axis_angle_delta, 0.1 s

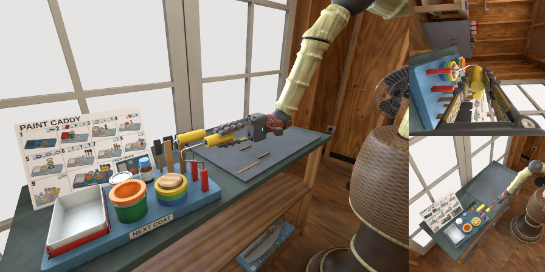R 439 579 1053, 11 99 -1, 1 1 100, 31. Base. Camera 46 945 1278, 74 -55 -38, -61 -79 -4

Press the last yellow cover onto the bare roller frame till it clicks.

position: 0.1 0.7 0.0; rotation: -0.85 -0.52 0.02 0.5; gripper: 0.0
base: 0.0 0.0 0.0
